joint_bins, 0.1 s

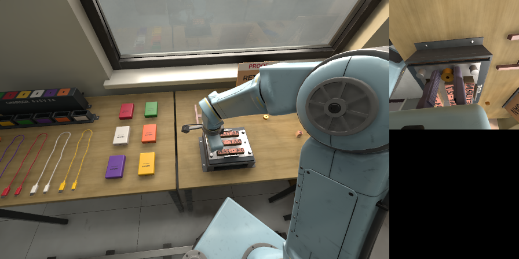R joints -45 27 18 116 -25 44 99, 285 383 84, 0 1 -100, 62 78 1, 27. Torso joints 502. Base. Camera -4 229 628, 45 35 -82, 62 -78 0

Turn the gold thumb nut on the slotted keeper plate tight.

134 129 137 129 122 129 98 96 128 128 128 128
